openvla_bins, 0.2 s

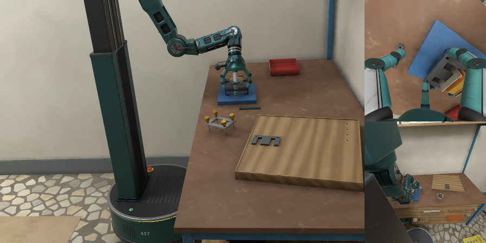R 251 -155 1939, 10 90 42, 13 -43 89, 104, tips 0 -56 153, 54 31 152, -54 31 153. Base. Camera 774, -10 -90 -42

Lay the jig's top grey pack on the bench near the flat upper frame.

128 129 127 128 128 128 154 128 128 128 128 128 128 128 128 128 128 128 128
